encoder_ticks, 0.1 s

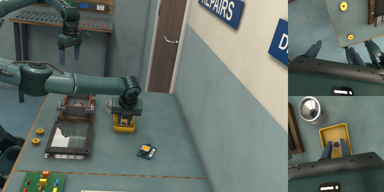R joints 83 23 -94 39 -65 73 -73, 640 -180 19, 4 42 -91, 99 -11 -1, 27. L joints 110 44 -106 111 103 -83 -153, 420 165 127, 0 -1 -100, -62 -79 1, 88. Torso joints 314. Base. Camera 456 -1119 623, 23 86 -45, 97 -19 13
2995,2306,982,2489,1310,2879,1218,27,3299,2544,846,3312,3219,1104,304,88,314,0,0,2048

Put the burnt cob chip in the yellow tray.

2992,2304,982,2485,1310,2877,1215,35,3298,2543,846,3310,3220,1104,303,88,314,0,0,2048
